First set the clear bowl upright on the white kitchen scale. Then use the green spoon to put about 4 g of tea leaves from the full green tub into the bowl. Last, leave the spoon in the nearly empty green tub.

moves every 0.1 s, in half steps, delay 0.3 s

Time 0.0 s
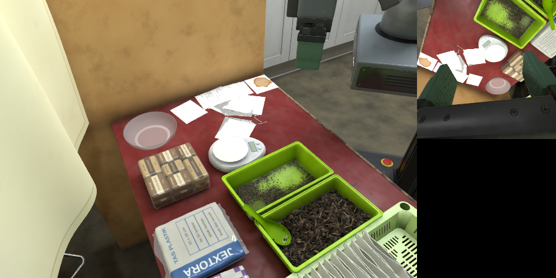C542 R537567380500600500463500407094e596480429

hold
R492506503500496500500
R481516510502488500491
R460534518506474503500
R437550526508462505491
R424564533510454505500
R420566534510452505494
R420566536510450505500
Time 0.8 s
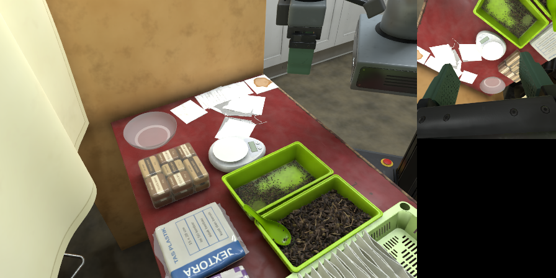C542 R529573384499600504480503402078e590483426

R418566536510450505493
R418566534511452507500
R418566534511450507493
R418564534509450507500
R418564534510450505494
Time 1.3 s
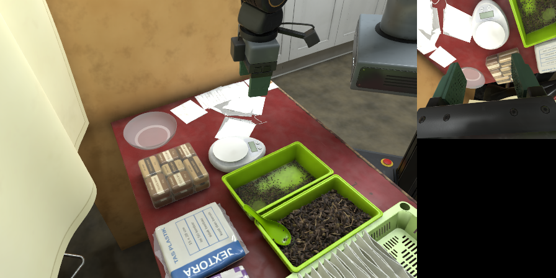C542 R508591393492599510524512404065e574495423

R418566534510450505500
R418566534509450507493
R418566534509452507500
R418564534511450507494
R418564532509450507500
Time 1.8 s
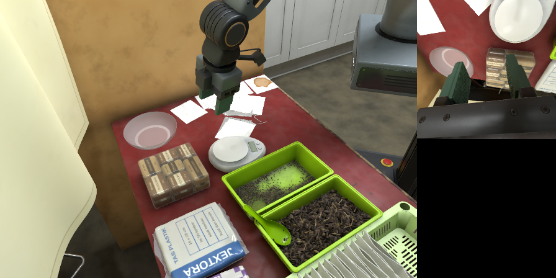C542 R489607401484598513559520422048e562508423

R420562532509452507497
R433554527508460505500
R452540519506470505500
R471520509504482504500
hold
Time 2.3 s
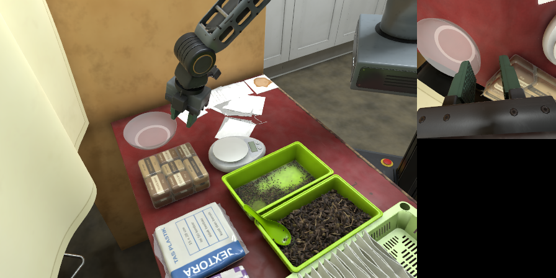C542 R466625410473596512587529459036e549533427

R498500502
hold
hold
R498506500
R496516502500500500497
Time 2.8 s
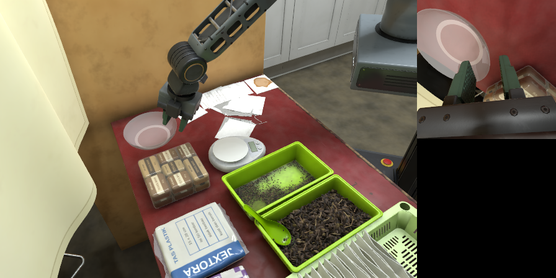C542 R463628412471595511589531467036e548538427

R492530503
R489540505
R489540505
R492532503
R494520501
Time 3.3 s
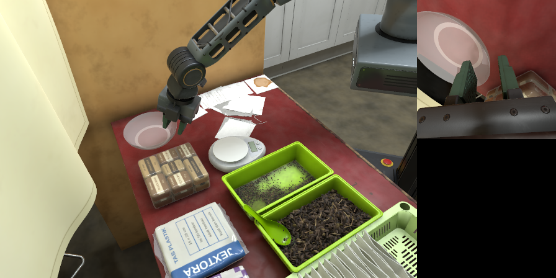C542 R462632412471595511589531467033e547542428

hold
hold
R500498500500500500467
hold
hold
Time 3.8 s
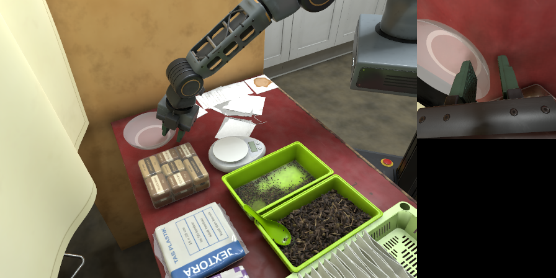C542 R460638413471595511589531467033e547551428

hold
hold
hold
hold
hold
hold
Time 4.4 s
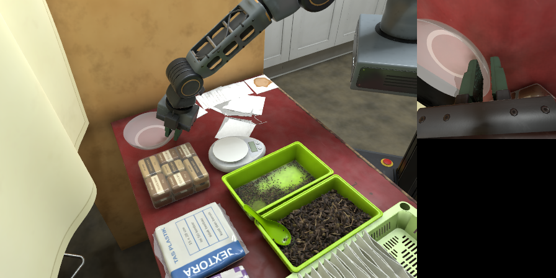C542 R460638413471595511589531467011e547551428

hold
R500486500
R500468500
R506444499
R519432496500498500500
R535436487500494500500
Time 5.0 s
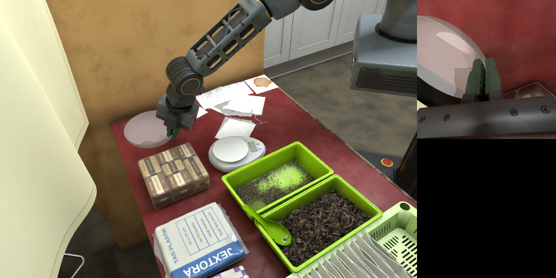C542 R460636413471595511589531467004e547550428

R554452481500490498500
R575472475500486498500
R591484471500484500500
R604494466500482500500
R606498466500482500500
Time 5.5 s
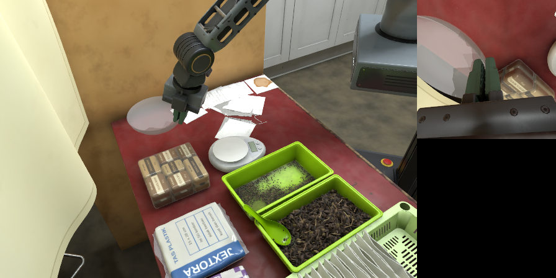C542 R471621409470595509591531473003e552525426

R606500466500482498500
R606500464500480498500
R606502464500482498500
R598506468500484500500
R577516474500486500500
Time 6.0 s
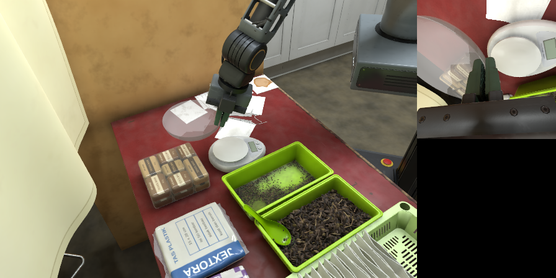C542 R496620401469595504594531487003e561510423

R554524481500490500500
R529528491500494498500
R512524497
hold
hold
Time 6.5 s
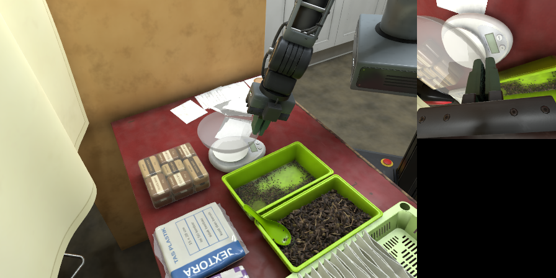C542 R517624394469595501595531499003e569504417

hold
hold
R500504500
R500508500
R500512500
R500514500
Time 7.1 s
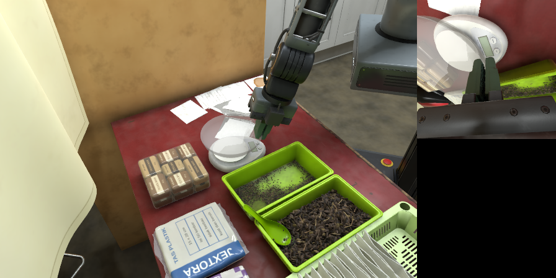C542 R517626394470595500595530499003e568505416

R500512500500500502500
R498508500500500502527
R500504500
hold
hold
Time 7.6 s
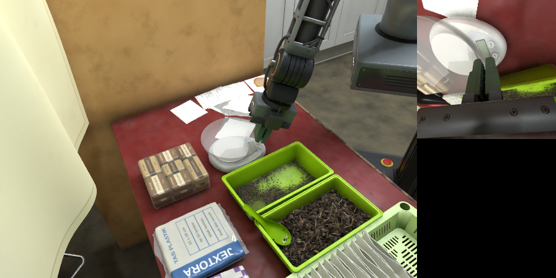C542 R517629394469595500595531499003e567507415

hold
hold
hold
hold
R504488500
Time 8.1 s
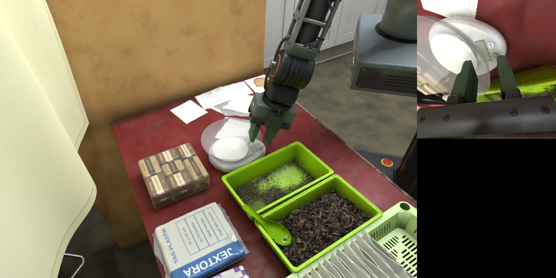C542 R517630394469595500595531499030e567507415

R508472501
R515452495502496500500
R516442485504492498500
R509448469508482499500
R499462454514470499500
R488476435520458498500
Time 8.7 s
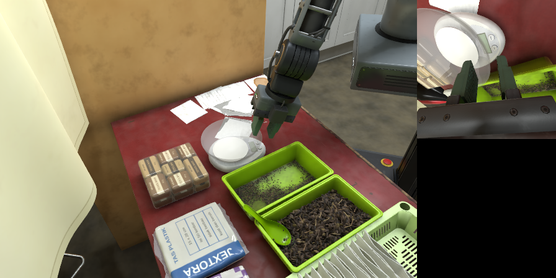C542 R519621393469595501595531503030e572501417

R484486424524452498500
R482490420524450498500
R480490418524450498503
R480490418524448498500
R480490418524448498500
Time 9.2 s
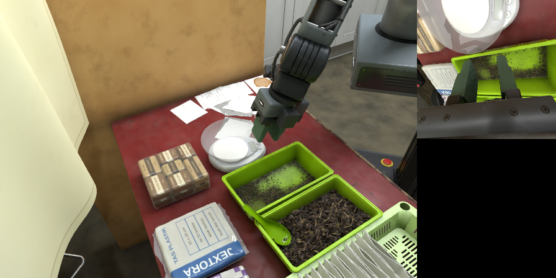C542 R517614376469595506587526542030e575503409

R480490420524448498500
R478492419524450498500
R480496422522454500500
R481502426518460500500
R485512434514470499500
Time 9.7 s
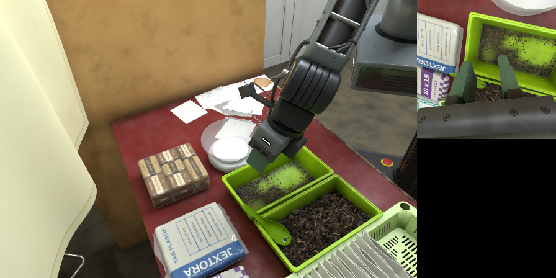C542 R512612356467594512562512578033e575512401

R485522444508482501500
R488524459
R493518473500498500500
R497510488
hold
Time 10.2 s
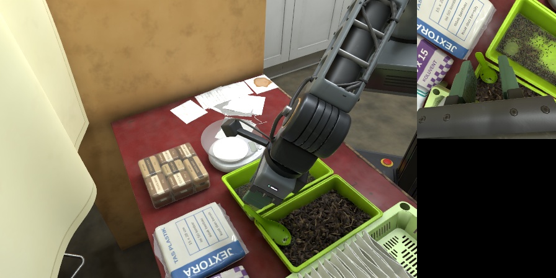C542 R507615339464592515538500592033e574531391

hold
hold
hold
R498504502
R496512504
R493522505
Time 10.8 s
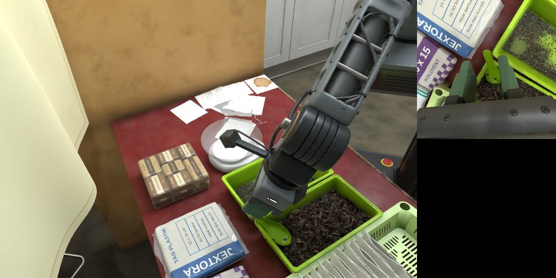C542 R507617336464592515538500593033e574537390

R491528507500500500497
R489532507
R489532507
R493526505
R496516504
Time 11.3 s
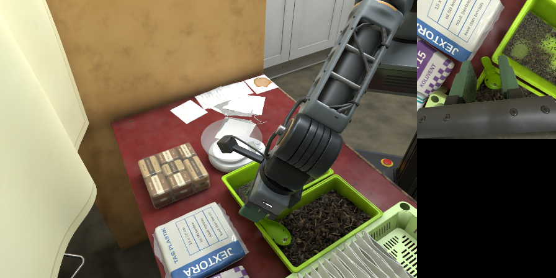C542 R505622338464592515538499592033e573540390

hold
hold
R500498500500500502470
R500500500
hold
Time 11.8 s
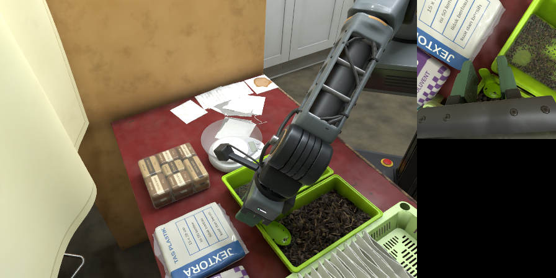C542 R504627339464592515538500593030e572545390

hold
hold
hold
hold
hold
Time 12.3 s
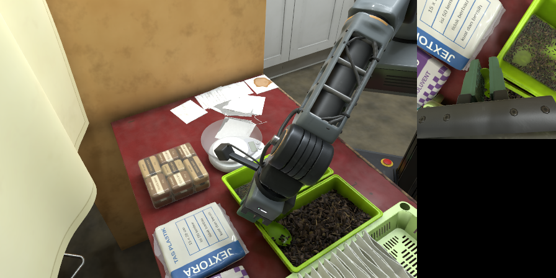C542 R504627339463592515538500593011e572545390

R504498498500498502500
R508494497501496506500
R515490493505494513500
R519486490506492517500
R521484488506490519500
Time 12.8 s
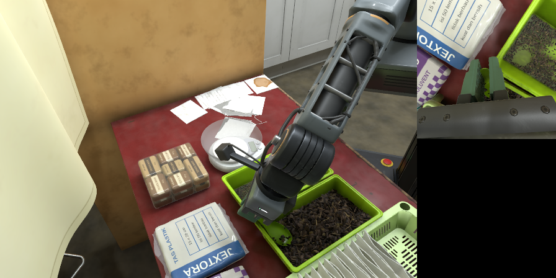C542 R504626338462591515537500593011e572543390

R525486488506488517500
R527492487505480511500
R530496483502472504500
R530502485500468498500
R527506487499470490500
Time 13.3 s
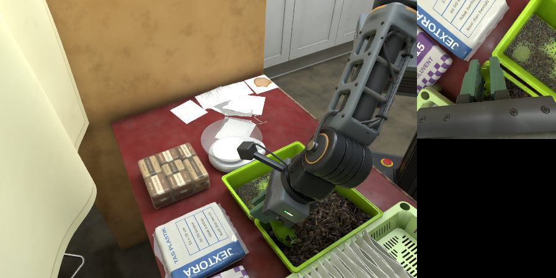C542 R510623336448584515528500596013e577537387

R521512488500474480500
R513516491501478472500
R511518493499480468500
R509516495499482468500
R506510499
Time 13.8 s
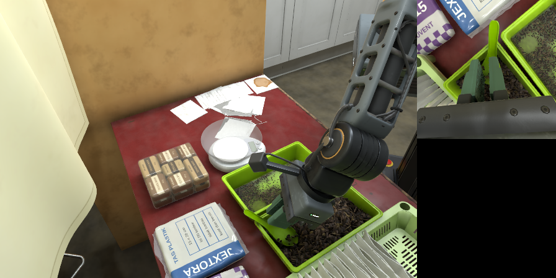C542 R516625332454589502503499600007e579531387

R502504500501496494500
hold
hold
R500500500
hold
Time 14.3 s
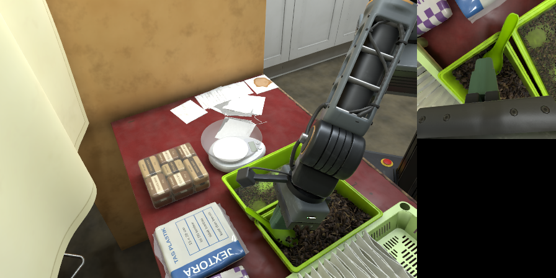C542 R518627331470595498492499600000e576534389

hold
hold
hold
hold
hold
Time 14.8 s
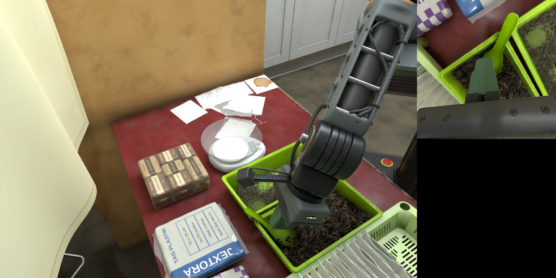C542 R518627331470595498492499600000e576534389

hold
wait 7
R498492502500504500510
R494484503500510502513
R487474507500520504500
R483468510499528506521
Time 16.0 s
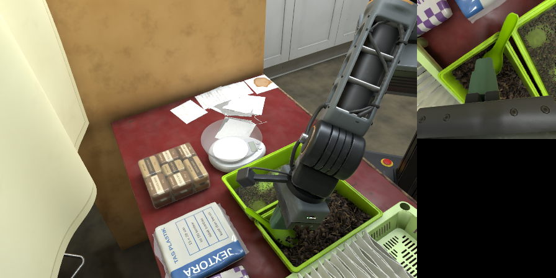C542 R518627331470595499492499600000e576533389

R477466514501532506500
R472472517501534506512
R470480519501536508500
R470486517501534508503
R477492514499526506500
